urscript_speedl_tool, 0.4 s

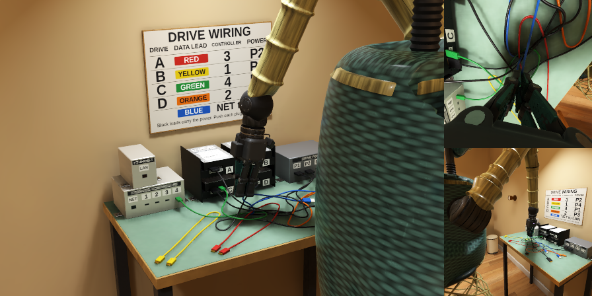R 41 533 1312, -16 98 -7, 42 0 -91, 3. Base. Camera 619, -1 30 95, 100 3 0

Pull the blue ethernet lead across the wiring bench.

speedl(in_tool([0.019, -0.005, 0.036, -0.01, 0.00, 0.00]), a=5)
rq_move(255)
set_base([0.000, 0.000, 0.000])
